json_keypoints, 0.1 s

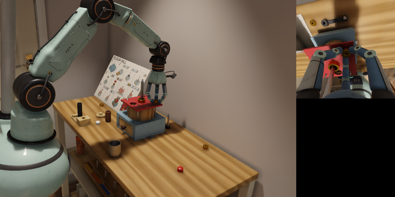R 531 16 172, 0 0 -100, -64 -77 0, 19, tips 0 -17 146, 16 8 146, -15 9 146. Base. Camera -203 -941 641, 54 76 -36, 82 -57 5
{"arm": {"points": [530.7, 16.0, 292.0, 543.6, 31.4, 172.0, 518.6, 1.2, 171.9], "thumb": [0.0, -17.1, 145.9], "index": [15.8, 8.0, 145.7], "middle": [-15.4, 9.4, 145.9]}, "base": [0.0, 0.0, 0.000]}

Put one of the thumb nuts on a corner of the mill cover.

{"arm": {"points": [529.4, 16.0, 291.0, 546.9, 24.3, 171.1, 512.8, 8.0, 170.9], "thumb": [0.0, -18.1, 145.9], "index": [16.8, 8.0, 145.7], "middle": [-16.4, 10.4, 145.9]}, "base": [-0.1, 0.1, 0.000]}
